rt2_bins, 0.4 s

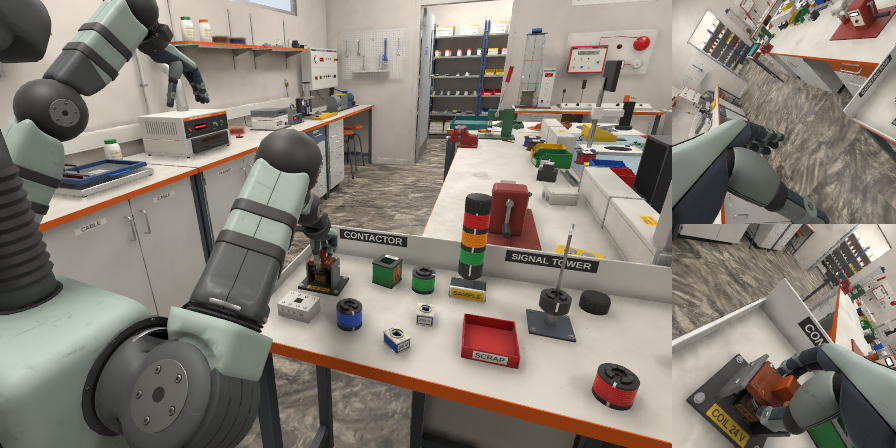R 625 -58 72, 0 0 -100, 100 8 0, 34, tips 13 16 105, 20 63 106, 5 63 106, -8 34 55. L 525 201 462, 0 0 -100, -100 0 0, 81, tips 13 10 103, 18 -89 104, 3 -89 105, -11 -90 102. Base. Camera -110 -464 521, 83 41 -39, 43 -90 -3

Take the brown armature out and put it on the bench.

0 128 128 142 128 128 128 203 128 141 125 127 120 127 128 120 126 128 128 126 128 128 128 128 128 128 0 128 128 128 128 128 128 128 128 128 128 128 128 128 128 128
